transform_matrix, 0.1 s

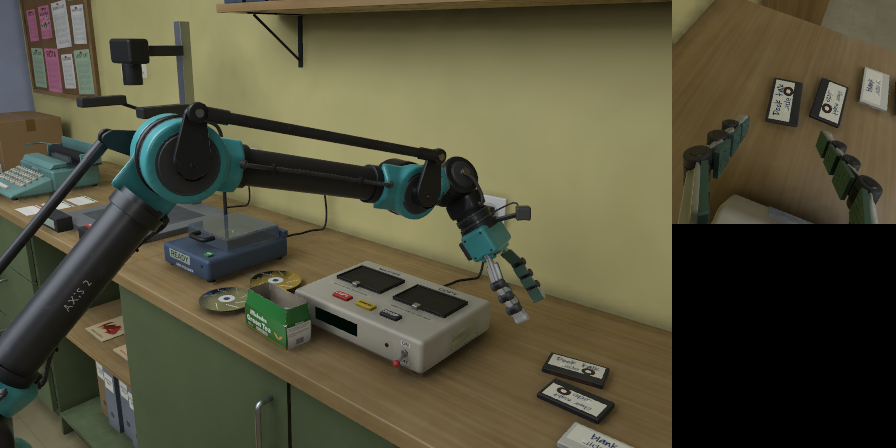R 1038 259 108, 52 -33 -79, -57 -82 -3, 84. Camera 674 -674 555, 2 95 -30, 100 -2 0
matrix: 0.632 -0.575 0.519 1.038 -0.469 -0.818 -0.333 0.259 0.616 -0.033 -0.787 0.108; gripper: 0.084

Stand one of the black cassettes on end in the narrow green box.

matrix: 0.641 -0.571 0.513 1.050 -0.451 -0.821 -0.351 0.251 0.621 -0.006 -0.783 0.085
